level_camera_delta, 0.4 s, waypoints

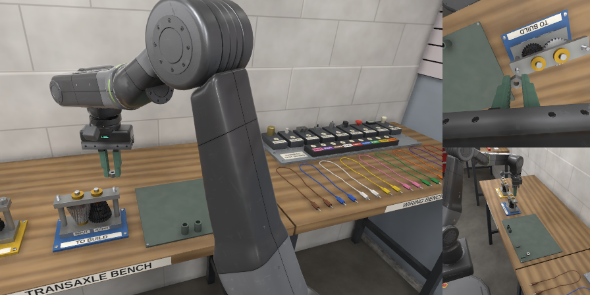R -250 403 637, 0 100 0, -100 0 -10, 16. Base. Camera 564, 3 45 89, 100 -6 0

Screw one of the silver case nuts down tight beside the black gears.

R497509502500497500484 B500500500
